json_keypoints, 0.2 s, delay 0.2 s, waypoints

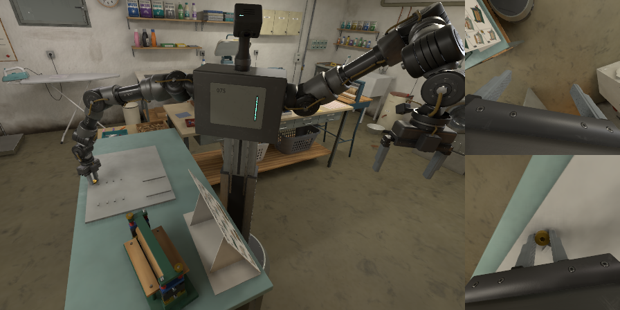R 137 -783 847, 0 0 -100, -100 7 0, 26. L 427 486 1356, 0 0 -100, 0 100 0, 110. Base. Camera 980 140 1668, -84 -14 -52, -20 98 5
{"right": {"points": [136.6, -783.4, 967.2, 159.5, -784.8, 847.2, 113.6, -781.5, 847.3]}, "left": {"points": [426.9, 485.7, 1475.7, 426.8, 550.6, 1355.7, 426.9, 420.6, 1355.7]}, "base": [0.0, 0.0, 0.000]}

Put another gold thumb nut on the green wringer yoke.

{"right": {"points": [136.6, -783.0, 967.7, 152.3, -784.4, 847.7, 120.6, -782.0, 847.7]}, "left": {"points": [427.3, 485.6, 1475.7, 427.3, 550.5, 1355.6, 427.3, 420.5, 1355.7]}, "base": [0.0, 0.0, 0.001]}
